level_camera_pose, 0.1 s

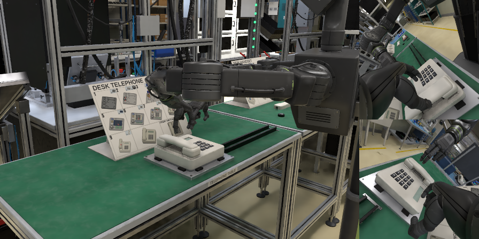R 83 398 1273, 0 100 0, -65 0 -76, 32, tips 13 9 91, 13 70 92, 5 36 62, -8 34 55, -18 33 50. L 15 361 1095, 1 100 -1, -70 0 -72, 55, tips 12 -5 105, 20 -73 106, 5 -72 106, -8 -34 53, -18 -33 48. Base. Camera 506, 0 29 96, 100 0 0
R521599568500600500435500424032t500500500i500500500m500500500r500500500l500500500 L504590524501600499430500428055t500500500i500500500m500500500r500500500l500500500 B500500500

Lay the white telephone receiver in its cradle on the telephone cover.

Rt500500501m500499499r499500499 L512582516501600499430500428054t500499500r500500502
